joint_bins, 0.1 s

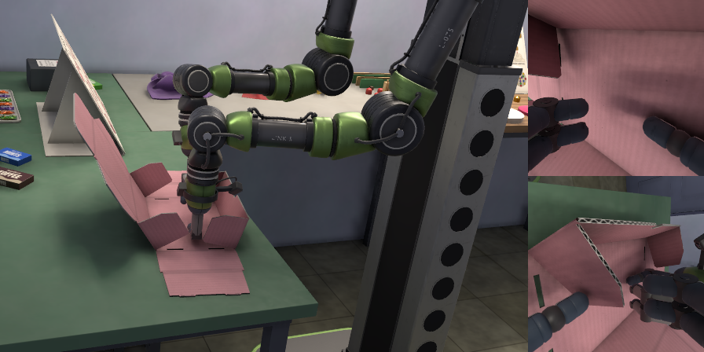R joints -2 -3 96 14 -91 -86, 442 -72 60, 3 81 -59, 2 59 81, 45, tips 0 -32 130, 12 30 130, -12 30 130. L joints -18 9 79 -2 -89 -80, 488 4 23, -8 -61 -79, 12 78 -61, 44, tips 0 31 129, 12 -31 130, -12 -30 131. Torso joints 688. Base. Camera 897 1184 650, -40 -83 -38, -92 38 13

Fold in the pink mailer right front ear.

122 125 130 125 131 134 89 128 128 128 128 128 128 128 128 128 128 128 128 128 128 128 123 128 128 128 128 128 128 128 128 128 128 128 128 128
